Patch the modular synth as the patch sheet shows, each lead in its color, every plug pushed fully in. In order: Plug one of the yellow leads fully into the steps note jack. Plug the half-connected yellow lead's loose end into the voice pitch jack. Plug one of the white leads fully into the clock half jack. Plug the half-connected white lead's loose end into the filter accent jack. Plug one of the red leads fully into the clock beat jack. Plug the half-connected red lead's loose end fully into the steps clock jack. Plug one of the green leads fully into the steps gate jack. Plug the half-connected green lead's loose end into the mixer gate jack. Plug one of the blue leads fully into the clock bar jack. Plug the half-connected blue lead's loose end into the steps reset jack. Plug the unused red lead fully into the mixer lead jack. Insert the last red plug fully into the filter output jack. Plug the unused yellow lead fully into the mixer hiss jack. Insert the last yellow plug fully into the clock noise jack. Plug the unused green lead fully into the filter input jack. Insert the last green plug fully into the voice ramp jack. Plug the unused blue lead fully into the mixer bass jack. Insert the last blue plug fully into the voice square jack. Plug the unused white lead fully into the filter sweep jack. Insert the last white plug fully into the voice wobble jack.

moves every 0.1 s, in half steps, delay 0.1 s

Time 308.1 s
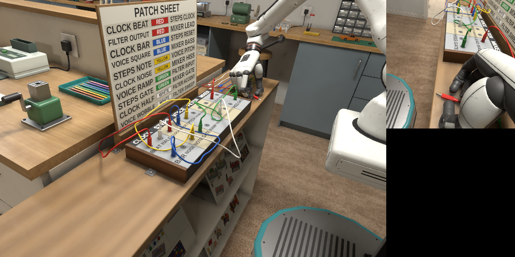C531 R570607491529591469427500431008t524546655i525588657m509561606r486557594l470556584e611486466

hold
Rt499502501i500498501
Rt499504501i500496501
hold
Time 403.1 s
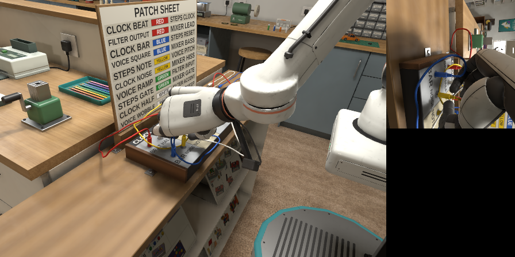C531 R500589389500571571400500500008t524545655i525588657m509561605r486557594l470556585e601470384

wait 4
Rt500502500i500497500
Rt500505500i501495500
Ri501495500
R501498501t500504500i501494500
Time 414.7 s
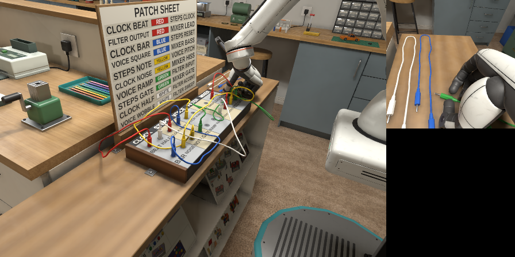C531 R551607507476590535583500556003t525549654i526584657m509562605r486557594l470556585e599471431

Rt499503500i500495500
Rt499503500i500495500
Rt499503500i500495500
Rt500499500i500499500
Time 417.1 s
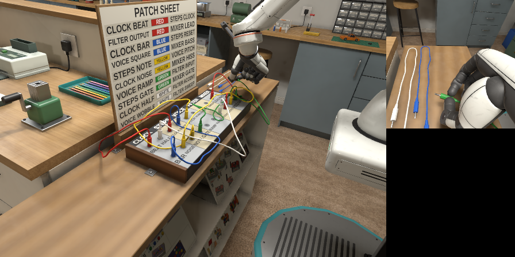C531 R553591505473589536580501559000t525553654i526578657m509563595r486559584l469558576e610464425

R500410489510476504500i501494497m500501496r500501497l500501497
R493426481509468497500t501507497r500501497
R486454477507466490500i501493496m500501498
R479476476506466486500t501508496i501492496r499501499
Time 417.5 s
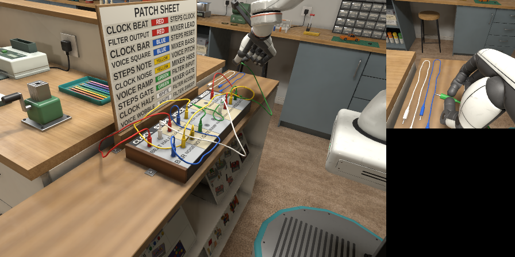C531 R551573501464587534564496577000t525553655i526577657m509564590r486560580l469559573e629457414

R479490476505466485500t501509495i502491495m500500499l501500499
R479492476505466485500r500501499
R481494474505466485500t501509496r500501499
R477492473506466486500
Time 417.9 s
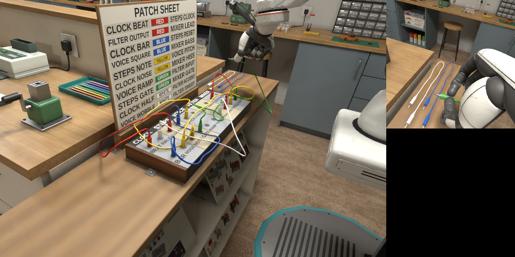C531 R547571496467590529544488589000t525553654i527577657m509564589r486561580l469559572e632456412

R478490474506468486500
R479490473507468485500
R479490473507466485500
R479490473507466485500
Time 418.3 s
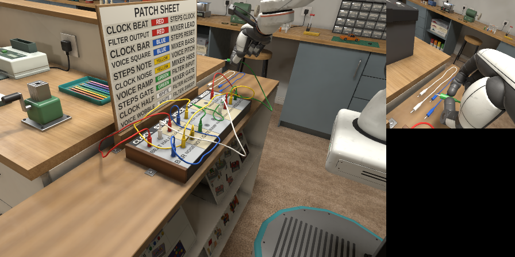C531 R542570489471592526518479596000t525553655i527577657m509564589r486561579l469559572e635456410

R481490474507468485500
R478488474509468486500
R479488473512468486500
R479488473512468486500
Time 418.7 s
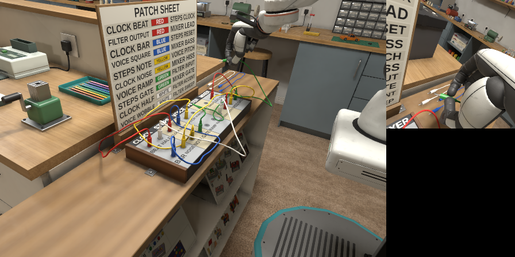C531 R537567484477594526491472595000t525553655i527577657m509564589r486561579l469559572e638456409

R478488471510468485500
R479488473510468485500
R478488471512468486500
R479488470513468488500
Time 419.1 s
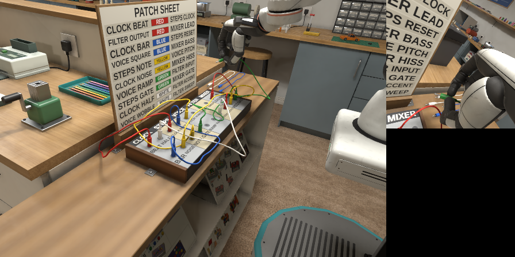C531 R532565477482594529464466587000t525553655i527577657m509564589r486561579l469559572e641455408

R481488471514470486500
R481488471513470485500
R478488471513470485500
R479490473514468486500
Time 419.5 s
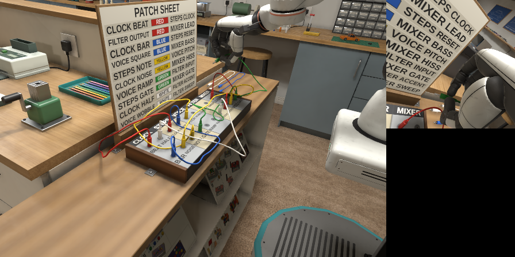C531 R528563471486592535441463572000t525553655i527577657m509564589r486561579l469559572e643455407

R481492471514468486500
R481494471514470486500
R479496470516470485500
R481498471516470485500
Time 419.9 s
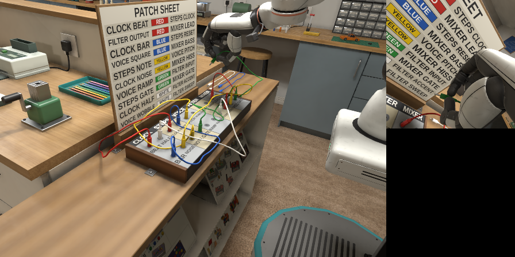C531 R523561465487589543422464551000t525553655i527577657m509564589r486561579l469559572e644455407

R481498471517470486500
R482500473517472486500
R482502473516472485500
R481500471517470486500
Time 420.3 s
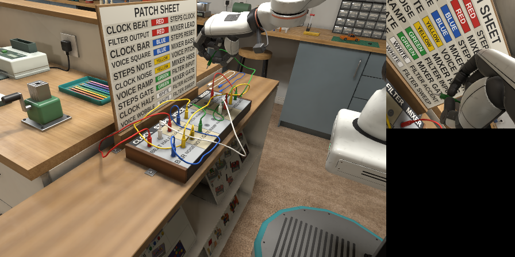C531 R518561458487583554407471524000t525553655i527577657m509564589r486561579l469559572e643455407

R482500473517470486500
R484502471517472486500
R485508476516476488500
R486520480512480486500
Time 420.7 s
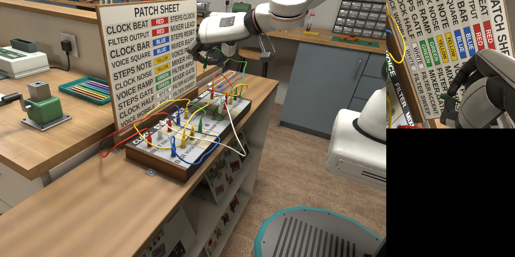C531 R514562453484577562402480500000t525553655i527577657m509564589r486561579l469559572e641455407

R490534487506484486500
R494544494503490489500
R497550497500496489500
R499550499499500490500t502508497i501492496
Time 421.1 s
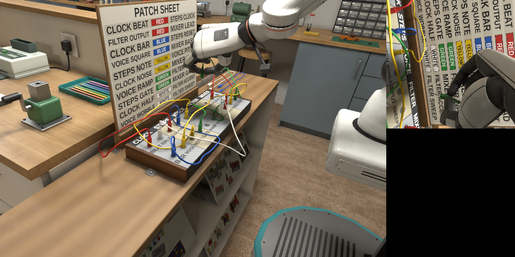C531 R512571451487576564401490491000t525553655i527577657m509564589r486561579l469559572e633456408

R500552500497500491500t501507497i500493496
R500550500497500491500t501506497i500494497
R500546500499500490500t501505497i501495497l500501500
R500540500499498493500t501505498
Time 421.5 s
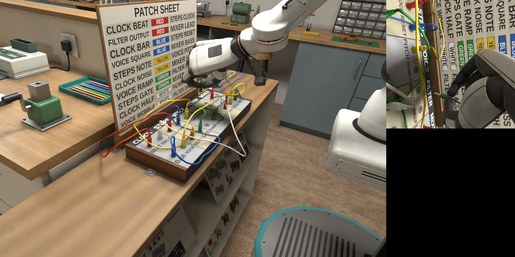C531 R512581451493577563400497492000t525553655i526577657m509564589r486561579l469559572e625457409

R501522501499498496500t501504498i501496498
R501506501499500499500t501505498
Rt501506497i501495497
R503498500t500504498i500496498
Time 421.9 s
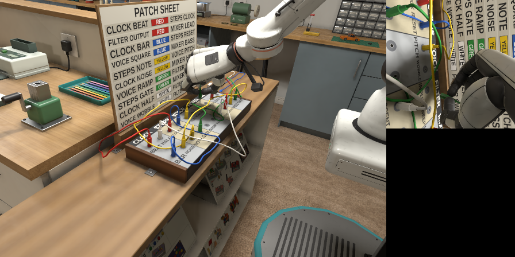C531 R512586451495578562400500491000t526553655i526577657m509564589r486561579l468560572e620459410

Rl501499501
Rm500500501r500500501
hold
R503496503
hold
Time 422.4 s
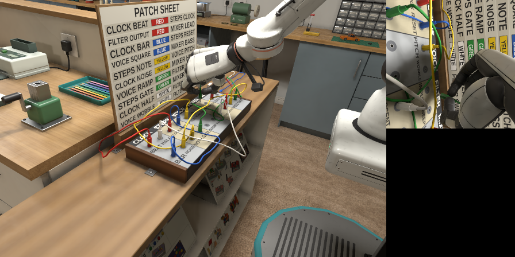C531 R512586451495578562400500491000t525552655i526577657m509564590r486561580l469559573e620459410

hold
hold
R500510500
R499520501
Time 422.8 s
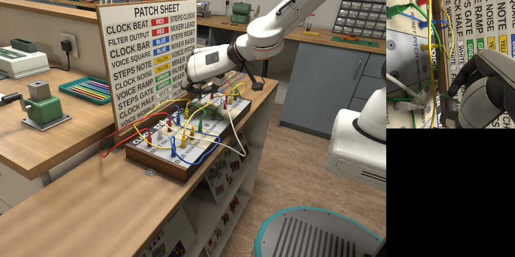C531 R512586451494578562400500491000t525552655i526577657m509564590r486561580l469559573e621459410

R500520503
R501514501
hold
hold
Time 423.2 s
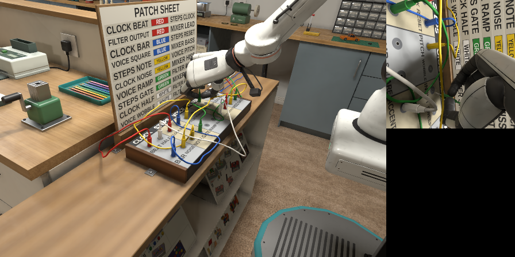C531 R511590451495578562400500491000t525552655i526577657m509564590r486561580l469559573e617460410

hold
hold
R504500499
R506498497
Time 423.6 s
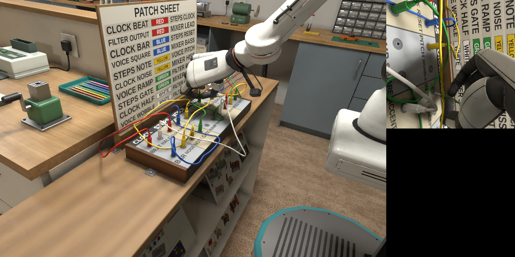C531 R512590451494578562400500491000t525552655i526577657m509564590r486561580l469559573e617460410

R504498496t501505498
R501498496t501504498
R501500496
R501502496
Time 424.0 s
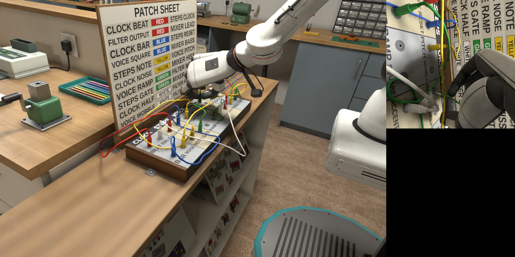C531 R512590450494578562400500491000t525552655i526577657m509564590r486561580l469559573e617460410

R501504496
R501504496t501505498
R503500494t499505498i501495498
R504496490
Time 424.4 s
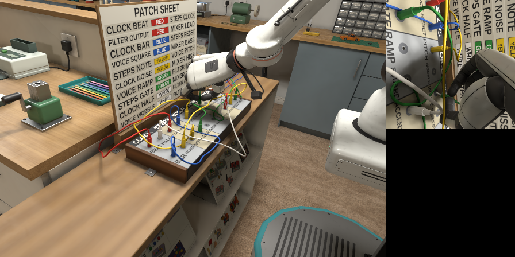C531 R512591449495578562400500491000t526552655i526577657m509564590r486561580l469559573e617460410

R503496486497500500500i501495497
R502498484i501495497
R502500484497500500500
R503502486497500500500
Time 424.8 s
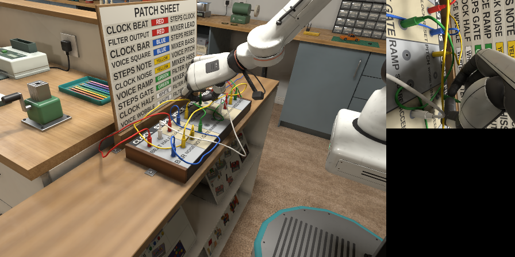C531 R512590445495579561400500491000t524553655i526578657m509564590r486561580l469559573e618459409

Rt501506498i501494497
Rt501505498r500500499
Rt501506497i501493496m500500499
Rt502507497i502492496l500500499
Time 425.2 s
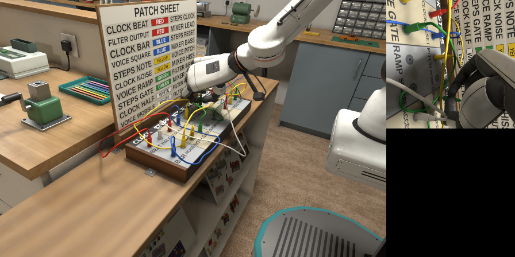C531 R512591444495579560400500491000t524553655i526578657m509564590r486561580l469559573e618459408

Rt502508496
Rt502509496i502491495
R503500500t502512494i502488493l501500500
R504502499t503518491i503483490m500500501l501500501
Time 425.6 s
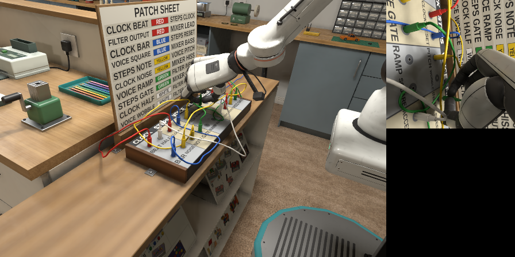C531 R512591444495580560400500491000t524553655i527578657m509564589r486561580l468559572e618459408

R506504500i504482489
R504506501t503519490m500501500l501500500
R504508501m500500499
R504512501
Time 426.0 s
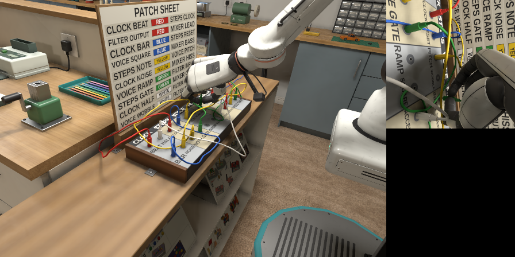C531 R512591444494580560400500491000t524553655i526578657m509564590r486561580l469559572e617459408

R504512501
R506514500
R506516500
R504518502
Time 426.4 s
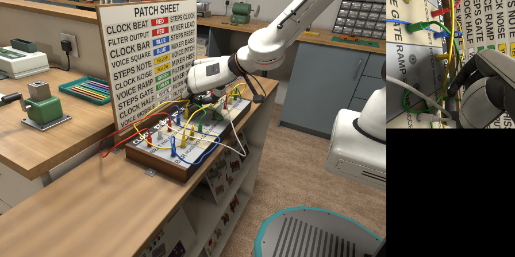C531 R512592444494580560400499492000t523553655i526578658m509564589r486561580l469559572e616460408

R504518501
hold
hold
hold
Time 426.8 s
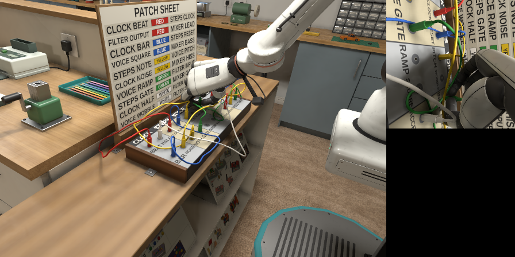C531 R512594444494580560400499491000t522554654i526578658m509564589r486561580l469559572e615460409

hold
hold
R506510503
R504512504
R504512504
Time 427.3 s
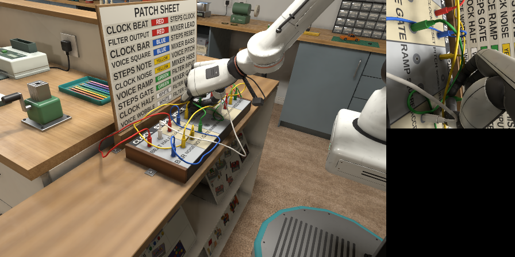C531 R512594444494580560400499491000t522553654i526578658m509564589r486561580l469559572e614460409

hold
hold
hold
R506506503t504516493i503483490m500500501r499500500l500500501
R506502503t503507496i501493494m500501505r500498505l501498505
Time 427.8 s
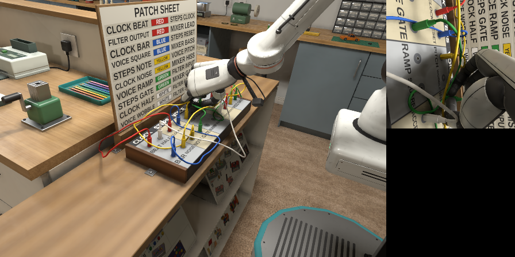C531 R512595444494580560400499491000t522553654i526578658m509564589r486561580l469559572e614461409

R506502503t502496500i499505498m500497511r500495508l501497510
Rt501492501i493510499m499499510r500498507l500498507
Rt501490502i497510500m499500509r500499504l500499504
Rt500492501m499500507r500500503l500500502
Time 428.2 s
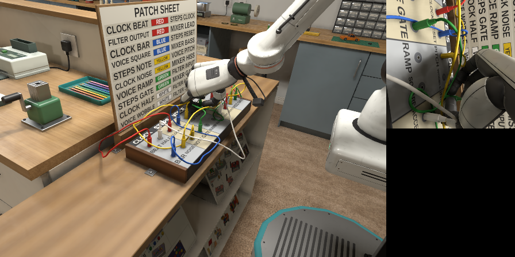C531 R513595445495580560400500491000t524551654i526582656m509562598r486557587l469556580e615460409

Rt500495500i499502500m500499505r500500503l501500502
Ri500499500m500500503r500500503l501500502
Rm500500502r500500503l501500502
Rr500500503
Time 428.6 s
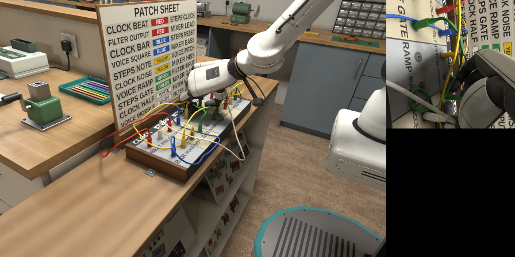C531 R513595445495580560400500491011t524543655i525589657m509562604r486557591l469556583e614460409

Rt500501500m500500502
R500496503t500502500
R500488506t500502500m500501502
R500482508t500502500
R498478510m500501501
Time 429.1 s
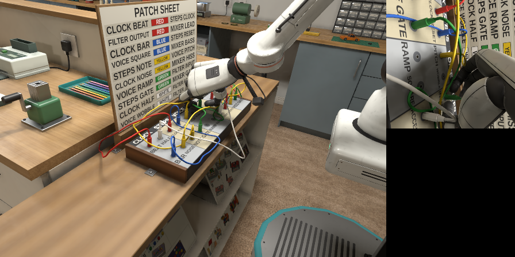C531 R513594445495580560400500491010t525544655i525588657m509561606r486557593l470556584e615460409

R498482507
hold
Rm500500499
R501498501
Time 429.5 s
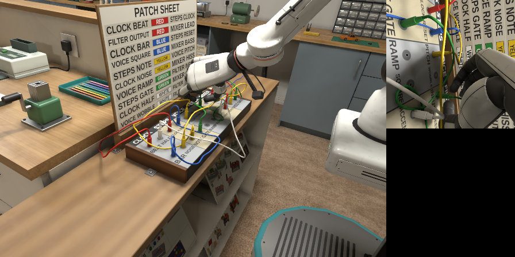C531 R512591446495580560400500491009t525545655i525588657m509562607r486557593l470556584e617459409

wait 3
Rt500504500i500495500
Rt500505500
Ri501495500
Rt500503500i501494500
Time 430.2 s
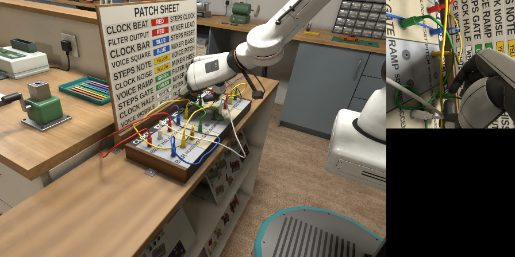C531 R512591446495580560400500491004t525548655i525585657m509562606r486557593l470556584e617459409

Rt500502500
Rt500503500i500495500
Rt500504500i500494500
Rt500504500i500499500
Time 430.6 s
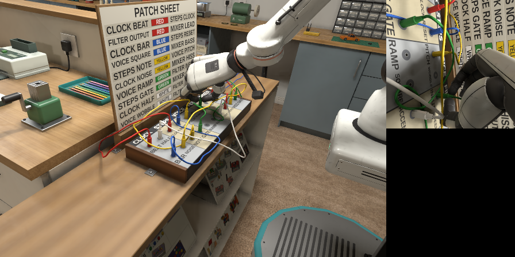C531 R512591446495580560400500491000t525552655i526579657m509562606r486557593l470556584e617459409

Rt500504498i501494497m500500499r500500499
Rt501511494i502488493m500500496r500500496l500500497
Rt502516491i503483490m500499495l501500496
Ri503483490m500500495r500500496l501501496
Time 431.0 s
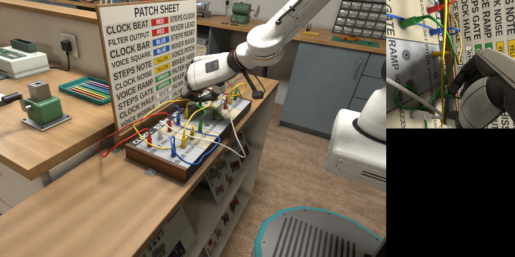C531 R512591446495580560400500491000t524554654i526577657m509562603r486557591l470556583e617459409

Rt502517492i503483490m500500495r500500496l501501496
Rt503517491m500500496r500501496
Rm500500496r500501496l500501497
Rm500500496r500501496l500501497
